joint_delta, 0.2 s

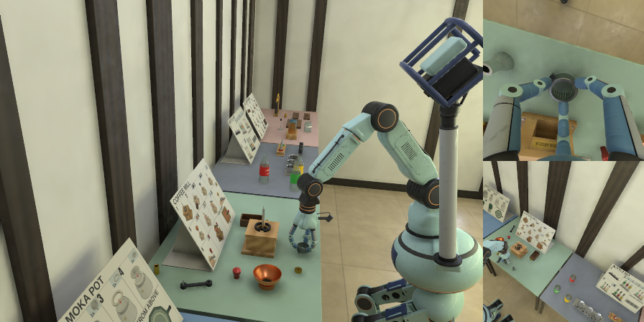R joints -33 24 107 -10 40 -46, 373 260 37, 0 0 -100, 7 100 0, 43, tips 0 -30 146, 25 14 146, -26 15 146. Torso joints 176. Base. Camera 150 1515 855, 34 -87 -36, -93 -37 3

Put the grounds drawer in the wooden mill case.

R482490489500523515485t500512496i484491494m516491493
